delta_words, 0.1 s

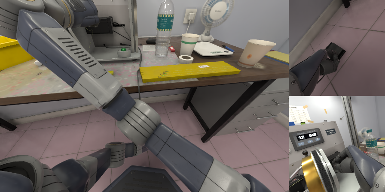R -215 30 433, -40 42 81, 72 -41 57, 0, tips 15 42 125, 24 48 125, 7 48 126, -10 42 57, -22 41 52. L 99 898 365, -1 100 -4, -22 -4 -97, 0, tips 33 -78 94, 29 -110 121, 5 -41 64, -9 -38 59, -22 -38 54. Base. Head 6 43. Camera 944, 0 68 73, 100 0 0

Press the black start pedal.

R right 0t500509497i499496498m499496498r500499500l500500500 L left 1 up 13 near 1 tipnear 1t500500500i500500499m500500500r500501501l500500501 B500500500
